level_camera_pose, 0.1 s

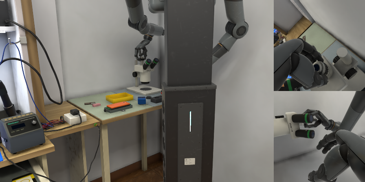R 224 217 1511, 19 38 90, -61 -68 42, 60, tips 16 8 124, 27 85 125, 6 85 125, -13 40 66. L 32 177 1689, 12 99 9, 88 -14 46, 32, tips 17 -22 124, 26 -70 125, 6 -71 125, -13 -40 67. Base. Camera 1178, -1 24 97, 100 2 0
R556554628519538590439432542060t500500500i500500500m500500500r500500500 L508544672512599509588486546032t500500500i500500500m500500500r500500500 B500500500

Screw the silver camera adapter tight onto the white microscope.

Rr500500499 L508544672512599508591486540014t501483496i500506498m500507497r500500497
